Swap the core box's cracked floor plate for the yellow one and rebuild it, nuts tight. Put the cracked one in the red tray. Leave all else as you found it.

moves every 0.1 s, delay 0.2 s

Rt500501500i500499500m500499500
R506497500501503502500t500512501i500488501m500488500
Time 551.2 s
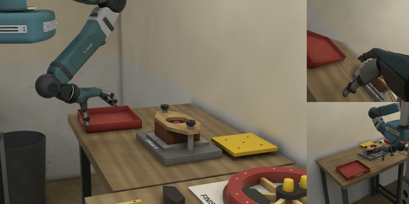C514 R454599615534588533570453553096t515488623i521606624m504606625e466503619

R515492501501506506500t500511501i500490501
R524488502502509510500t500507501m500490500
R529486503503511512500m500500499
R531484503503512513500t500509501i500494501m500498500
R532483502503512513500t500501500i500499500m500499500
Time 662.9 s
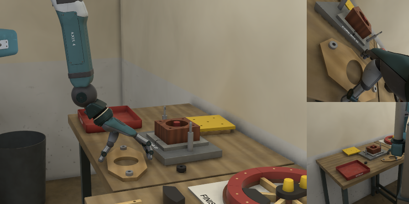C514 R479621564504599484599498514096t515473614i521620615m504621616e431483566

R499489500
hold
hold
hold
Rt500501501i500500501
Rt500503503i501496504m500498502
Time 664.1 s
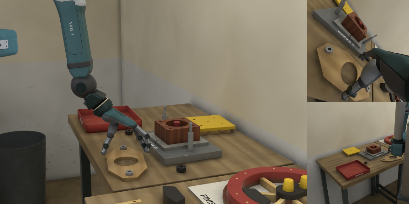C514 R478614565504599484599498514096t516483621i523609623m506611623e429476567

hold
R500489500t500512501i500488501m500487500
R500471500
R504455503t499514501i500486501m500488500
R510449509501499500500t499512500i500488500m500488500
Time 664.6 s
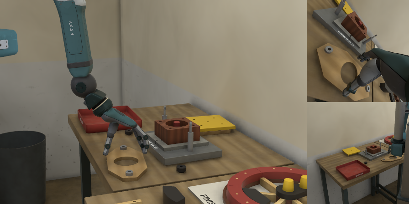C514 R478613565504599484599498514096t516490624i524604625m506604625e429475567

R520455517502499501500t500513500i500488500m500488500
R531468527504499501500t500512500i500489500m500488500
R539482534505499501500t500511500i500488500m500488500
R543492537505500501500t500511500i500488500m500488500
R544498539505500501500t500509500i500493500m500489500
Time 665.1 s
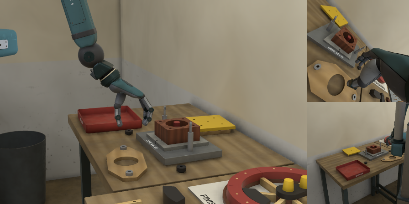C514 R486592571504599487599498515057t515511624i524583625m506583625e422458571

R544500539505500501500t500508500i500494500m500495500
R543500538505501501500t500503500m500497500
R541501536505501501500t500499500i500499500m501500500
R533508530504501500500t500503499i500497499m500497499
R522519521503501500500t500500499i500499500m500499500
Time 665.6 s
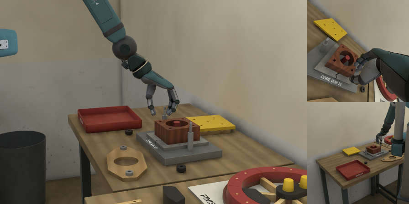C514 R508590591501600496599500515032t515523624i524570626m506570625e426468580

R511521512t500506499i500496499m500497499
R505512504t501511498i499495499m500496499
R501503501t501515497i499493498m500494498
Rt500497501i500503501m500502501
hold
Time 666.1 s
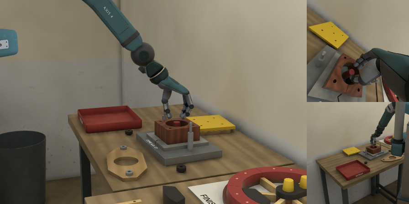C514 R519596600500600500599500514024t515528623i524566625m507567624e429481584

hold
R500512499
R500522499t500504500i500494500m500495500
R500519500i500494500m500495500
R500507500i500494500m500495500
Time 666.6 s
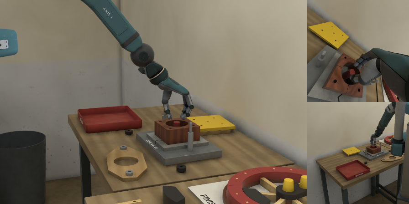C514 R519598600500600500599500514028t515525624i524569626m507569625e430482584

Rt500504500i500496500m500495500
hold
Rt500504499i499496499m500498499
Rt501516495i498491497m499493497
Rt502525490i498487495m499489494
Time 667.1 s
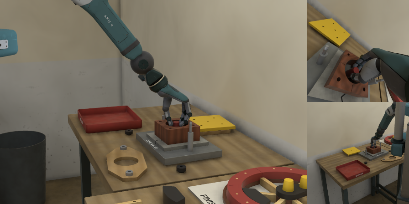C514 R519603600500600500599500514017t515530624i524563626m507563626e430486584

Rt502522491m499490495
Rt503522492i498486495m500489495
hold
hold
Rt502521493i498487496
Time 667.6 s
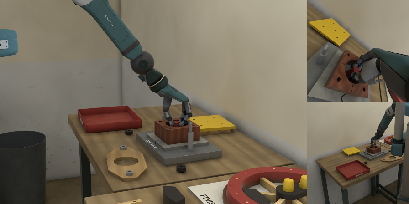C514 R519603600500600500599500514013t515533623i524561625m506562625e430486584

R499499500t502518494i498489496m499491496
R499493500t502517494
R500486500t502516495i498490497m499492497
R500481500t502515495i498491497m500493497
R499479499
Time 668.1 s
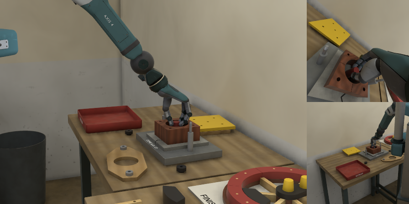C514 R519602600500600500599500514014t515532624i524561625m506562625e430485584

R496468497t502514496
R492456493
R482455484500502500500
R472466474500504501500
R464481467500505501500
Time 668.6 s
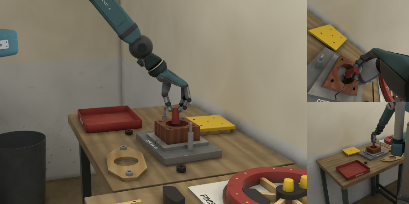C514 R517587599501600500599499514014t515532624i524561625m506561625e427472583

R461492464500506501500
R459498463500506501500
R459500462500507500500
R459503462500507500500
R460507463500507501500
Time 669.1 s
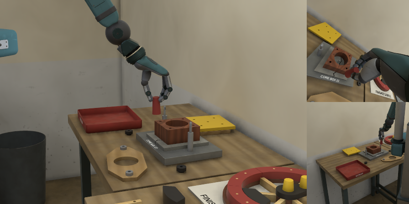C514 R500578583500600500600500505014t515532624i524561625m506561625e419454576

R465519467500507501500
R471532472500506501500
R481545481
R491551490499502500500
R497555496
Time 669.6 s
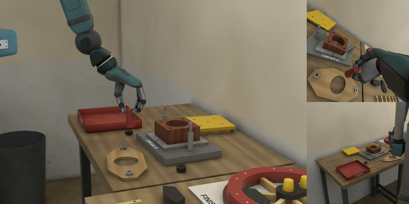C514 R481585566500600500600500492014t515532624i524561625m506561625e418451567

R499552498500500500500
R499537499m500494498
R499521499
R500508500
R500502500
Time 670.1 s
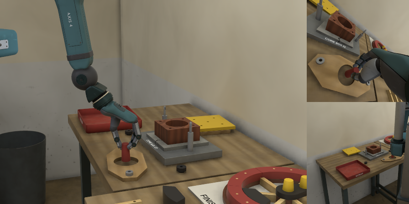C514 R478610564499600500600500491014t515532624i524561625m506561625e427472565

Rt503514496
Rt503513496i499492498
Rt502510497i499494498m499496498
Rt500504499i499498499m500499499
Rt499499500i500501500m500501500
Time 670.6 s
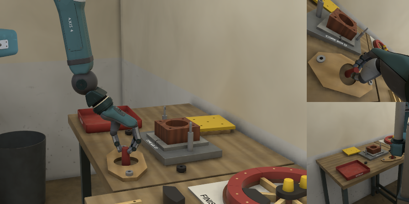C514 R478612564500600500600500491014t516532624i524561626m507561625e428474565

Rt499497500i500503500m501503500
Rt500495500i500505500m500505500
Rt500491500i500510500m500510500
Rt500493500i500508500m500507500
Rt500496500i500504500
